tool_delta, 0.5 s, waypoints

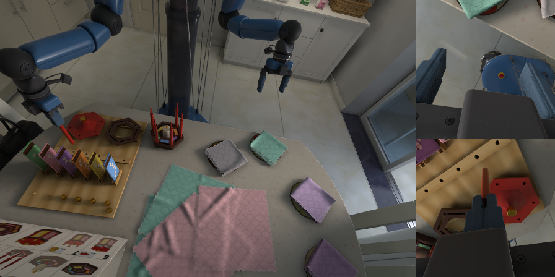R -429 589 436, 0 100 0, -89 0 45, 5. L 356 525 667, 4 97 -26, -99 0 -16, 94. Base. Camera 768, 13 81 58, 99 -15 0

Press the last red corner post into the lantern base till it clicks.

R347381482500499491495 L500500500500500500500 B500500500
